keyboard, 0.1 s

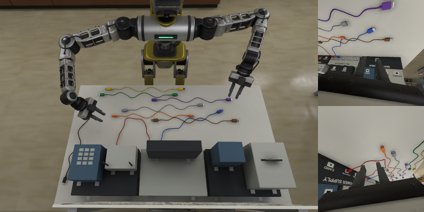R -332 968 408, 56 82 -15, 24 1 97, 31. L 391 886 496, -21 80 -55, 93 0 -36, 28. Base. Camera 1864, -1 90 44, 100 1 0

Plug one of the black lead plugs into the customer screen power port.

R> a13 w13 q7
